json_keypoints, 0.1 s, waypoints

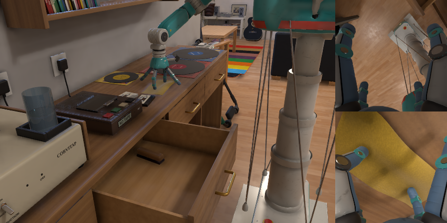R 96 -597 181, 2 0 -100, 100 -1 2, 91, tips 0 -53 124, 95 0 110, 0 52 124, -95 0 110. L 418 -27 605, 0 0 -100, 0 -100 0, 126, tips 0 73 123, 73 0 123, 0 -73 123, -73 0 123. Camera 1247 -38 623, -83 -38 -42, -40 92 -3
{"right": {"points": [94.3, -596.9, 301.1, 40.9, -596.0, 180.1, 152.0, -597.0, 182.1], "thumb": [0.0, -52.7, 123.6], "index": [95.0, 0.0, 109.7], "middle": [0.0, 51.9, 123.6], "ring": [-95.1, 0.0, 109.6]}, "left": {"points": [418.1, -27.0, 725.5, 417.7, -100.0, 605.5, 417.8, 46.1, 605.5], "thumb": [0.0, 72.7, 123.1], "index": [72.8, 0.0, 123.1], "middle": [0.0, -72.8, 123.1], "ring": [-72.8, 0.0, 123.1]}}

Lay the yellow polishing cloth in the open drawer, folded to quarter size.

{"right": {"points": [94.7, -597.0, 295.9, 41.1, -596.1, 174.9, 152.7, -597.2, 176.9], "thumb": [0.0, -53.0, 123.5], "index": [96.1, 0.0, 108.2], "middle": [0.0, 51.7, 123.5], "ring": [-96.0, 0.0, 108.7]}, "left": {"points": [418.1, -27.4, 724.8, 418.0, -100.4, 604.8, 418.1, 45.7, 604.8]}}
